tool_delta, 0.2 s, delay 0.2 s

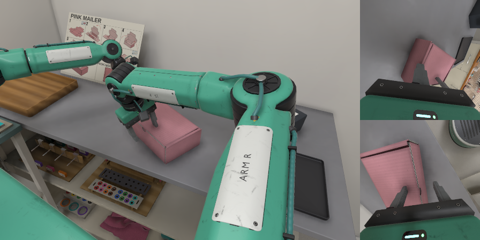R -93 501 587, 21 96 17, -74 27 -62, 70. L -120 490 738, 53 80 -29, 67 -60 -43, 0. Base. Camera 1423, 3 61 79, 100 -4 0

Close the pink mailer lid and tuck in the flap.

R500497481499500500499 L500505495502500500501 B500500500
